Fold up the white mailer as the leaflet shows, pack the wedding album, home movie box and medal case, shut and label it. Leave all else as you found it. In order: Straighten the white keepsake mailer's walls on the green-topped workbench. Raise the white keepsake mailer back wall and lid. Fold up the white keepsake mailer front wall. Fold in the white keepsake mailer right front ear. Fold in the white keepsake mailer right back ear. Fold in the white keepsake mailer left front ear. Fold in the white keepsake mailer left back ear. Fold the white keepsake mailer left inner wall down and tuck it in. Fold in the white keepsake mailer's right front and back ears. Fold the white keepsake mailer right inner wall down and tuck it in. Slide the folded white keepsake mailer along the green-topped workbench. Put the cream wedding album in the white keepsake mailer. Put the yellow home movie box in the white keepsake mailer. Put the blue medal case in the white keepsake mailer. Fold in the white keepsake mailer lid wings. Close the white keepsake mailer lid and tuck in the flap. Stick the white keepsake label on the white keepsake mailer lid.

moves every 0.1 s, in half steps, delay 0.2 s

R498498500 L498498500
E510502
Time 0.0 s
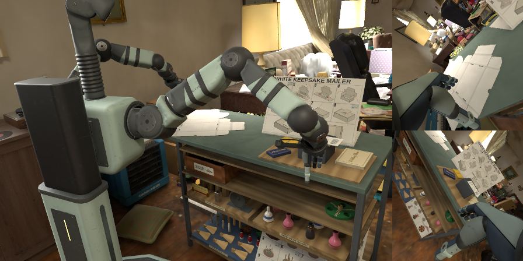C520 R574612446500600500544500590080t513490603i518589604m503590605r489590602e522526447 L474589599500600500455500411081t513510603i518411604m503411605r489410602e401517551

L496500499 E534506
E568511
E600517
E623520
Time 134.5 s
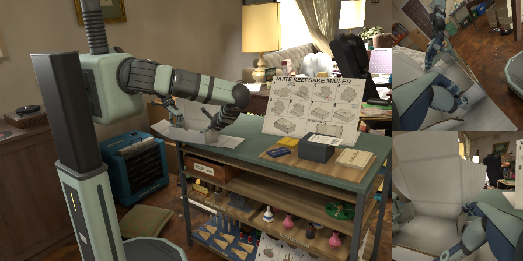C520 R504621590440561553565498576080t514476595i517603595m503603597r489603595e526559485 L461624612489598485416499554000t513470604i516460604m503458604r490457603e397529622

Rt494501500m503494502
Rt493501500i490497500 Lt500484494i500505498r501505497
Ri491497501 Lt500492498i499503499m500502499r500502499
Rt493500500 Lt500500501i499500500m500499500r500500501
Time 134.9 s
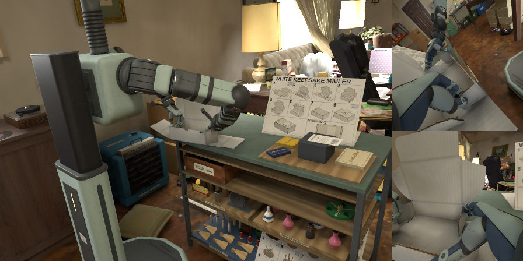C520 R504622590441560554565496576080t516476596i516603595m502603597r489603595e526560485 L461625612489598485416499554000t513470604i518460604m503458604r490457603e397529622

Rt492501500i492496501m504495503 Lt500501500i499499500r500499500
Rt492501500 L501504501500500500500m500499500
Rm503496502 Lt500500499i500498500m500498500r500498499
Rt489501500i498499500m501502499 Lt500501500i500498500m500497500r500498500
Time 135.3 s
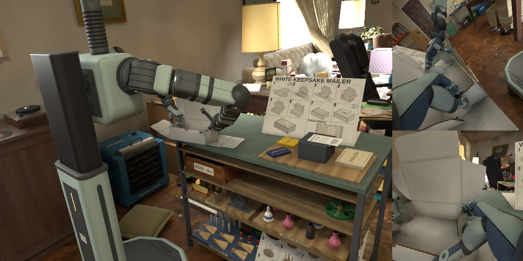C520 R504622590441560554565496576080t515476595i516603596m503602597r489603595e526560485 L461625612489598485416499554001t513472605i517459604m503457604r490457603e397529622

Rt488502500i502501499m500504498 Lt500505500i500493501m500493501r500493500
Rt487502500i503502499 Lt500507500i500489501m500490501r500493499
Rt486502501i503501500m500503499 Lt500505500i500490501r500493499
Rt486502500i503500500 Lt500501500i501493501r500494500
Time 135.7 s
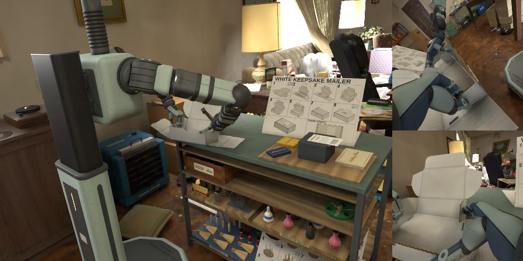C520 R504623589440561552565500576080t517476595i513601596m503600598r489603595e527559485 L462625612489598485416499554007t513474604i517456604m503454604r490453603e397530622

Rt485502500i503500501 Lt500498500m500498500
Ri503499501
Rt485503500i503499501
R501514499
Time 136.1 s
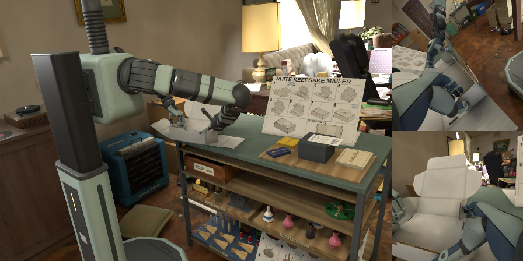C520 R504623589440561552565500576080t515476596i516603596m503603598r489603595e527559485 L462625612489598485416499554020t513478604i518446605m503446605r490445602e397530622

L500474500
Rt485503500 L500436500499500499500
L485430513501498489500
Ri500499500 L463448531501496475500e412484512
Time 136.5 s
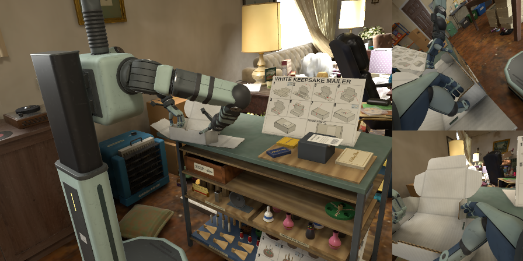C520 R504623589440561552565500576080t514476596i519602596m503603598r489603595e527559485 L461625612489598485416499554019t513477604i518445605m503445605r490445602e396528622

Rt485503499i499500500 L448466544501494465500
L444472548499494463500
Rt485503499i499500500 L436478552496496466500
L427484557493496466500
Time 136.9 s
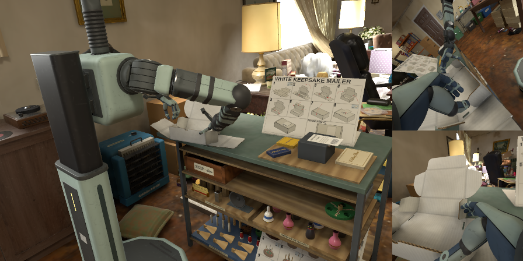C520 R504623589440561552565500576080t513476596i519602596m503603598r489603595e527559485 L455611618506599486415513551019t513477604i518445605m503445605r490445602e379523624

L421500562488496465500
L416518562485498468500
L423530555484500474500
Rt487503500 L434536546486500478500
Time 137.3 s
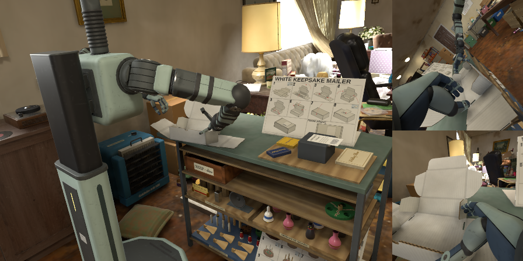C520 R503623589440561552565500576080t512477595i518602596m503603598r489603595e527559485 L441607630532593481420537547019t513477604i518445605m503445605r490445602e360529623

Rt504499501 L446536535488500481500
Rt512498501 L458524519494500487500
Rt512498500
L497500497
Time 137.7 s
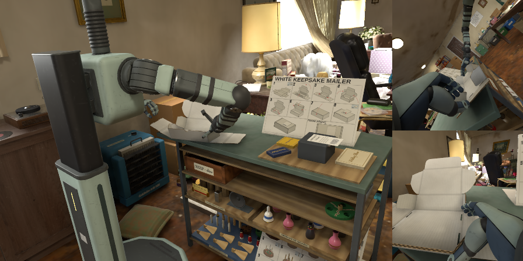C520 R504625589440561552565500576080t499479595i518602596m503603597r489603595e526560485 L429614640546584473427554543019t513477604i518445605m503445605r490445602e354545621

hold
hold
R504458483t501503502i500497502m500496502r500497502e509478474 L499504499499498499500t500497500i500504500m500502500r500503500
R507420475499498499500t501506504i500493504m500493504r500493504e515458460 L497510500496496496500i500502499m501500500r500504500
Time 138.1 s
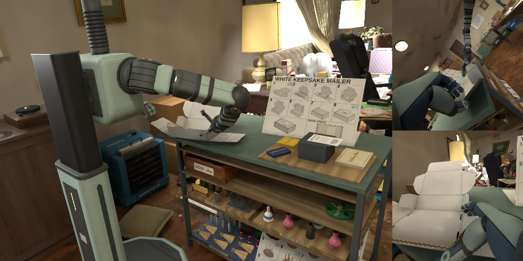C520 R504625589440561552565499576080t512477596i518602596m503603597r489603595e526560485 L425616641549582471430557542019t513477604i518445605m503445605r490445602e354548620

R502422493493494490500t500509506i500491506m500490506r500490506 L494512500497494494500t501487496i500508497m501503499
R493446522485488481500t500509506i500490507m500489506r500489506 L494514500497494494500t500498500i500502500m500502500
R489468539480486475500i500489506m500489504r500489504 L496516501497494494500t500496499i500501500m500501500
R488484540480486472500t500507502i500488503m500489501r500490502 L497518503497496494500t501487495i499506498m500503499
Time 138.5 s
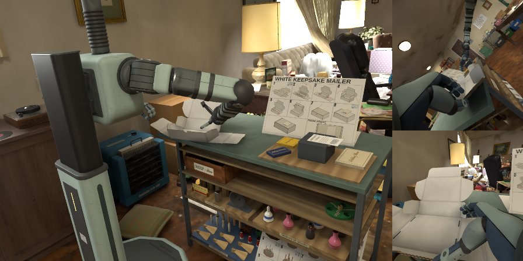C520 R505613586442564550564498577080t513482599i518596600m503596601r489596598e528553480 L424618641552580471430560539011t513472604i518449604m504446605r490448602e354552619

R488496535480486472500t500506502i500495501m500496500r500494500 L499516501497496494500t500502501i500499501m500501501
R487502533480486472500t500504501i500498500m500496500r500497500 L497516497497496494500t500498500i500502500m500501500
R485510535479488471500t500503501i500499500 L497518497497496494500t499508503i500496501m500499501
R484518536480490469500t500501500i500498500 L500522497497498494500m500500501
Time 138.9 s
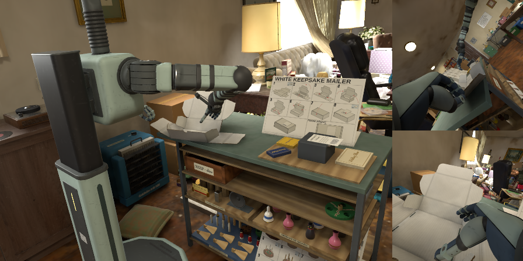C520 R503609594451580534555498583080t513491603i518583605m503584605r489583602e529545493 L424621642557577471432564535000t513464601i517453604m504449604r490449602e354558617

R482526537482494468500t500502500 L503522497497500494500i500497501
R480536537482496468500t500503501i500499500 L504522496497500494500m500501500
R477548537482498468500t500503500e447514591 L503522495497500494500
R475550535483498469500 L503520495497500494500
